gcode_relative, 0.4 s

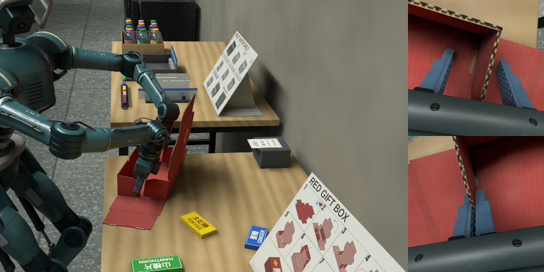R 465 -107 819, -27 1 -96, 4 100 0, 2. L 444 134 798, -34 -1 -94, -2 100 0, 55. Base. Camera 842 -1582 1682, -11 91 -41, 99 13 4

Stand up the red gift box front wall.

T1 G91 G1 X1.1 Y0.4 Z-0.3 A0.0 B0.0 C0.0 S0.0
T2 G91 G1 X0.2 Y-0.3 Z0.0 A0.1 B0.1 C0.2 S1.8
